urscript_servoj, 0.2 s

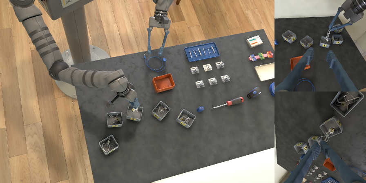R joints 59 8 -32 77 81 -122 -28, 699 -63 987, 34 25 -91, -89 -22 -40, 0. L joints 105 64 -102 125 86 -46 -138, 559 150 1098, 58 -53 -61, -67 -74 0, 36. Camera 941 -390 2226, -22 28 -93, 60 80 10
servoj([1.0241, 0.1426, -0.5614, 1.3488, 1.4070, -2.1328, -0.4960]) # right
rq_move(254) # right
servoj([1.8393, 1.1155, -1.7754, 2.1876, 1.4952, -0.8017, -2.4156]) # left
rq_move(181) # left

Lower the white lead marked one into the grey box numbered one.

servoj([0.9598, 0.1508, -0.5862, 1.3193, 1.3168, -2.0038, -0.7427]) # right
rq_move(255) # right
